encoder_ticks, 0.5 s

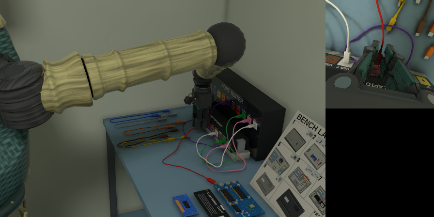R joints 102 38 50 83 106 59 -105, 845 -299 65, 0 0 -100, 61 79 0, 15. Torso joints 776. Base. Camera -471 -927 862, 76 47 -45, 53 -85 2
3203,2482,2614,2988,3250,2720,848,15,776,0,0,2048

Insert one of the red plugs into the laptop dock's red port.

3193,2477,2620,2956,3259,2726,822,0,776,0,0,2048
